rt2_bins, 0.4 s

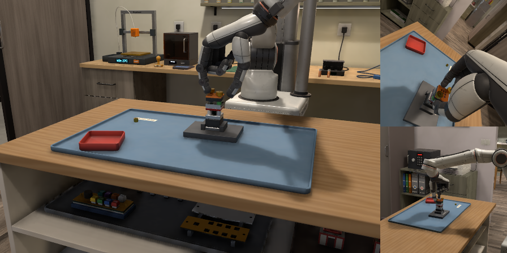R 675 45 136, 1 -10 -99, 8 -99 10, 22, tips 21 36 176, 22 97 178, 9 62 106, -14 57 94, -30 56 85. Base. Camera 1500 342 312, -87 -40 -30, -42 91 1

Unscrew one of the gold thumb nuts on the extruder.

0 128 128 128 128 128 128 226 128 131 128 128 124 128 128 128 128 128 128 128 128 128 128 128 128 128
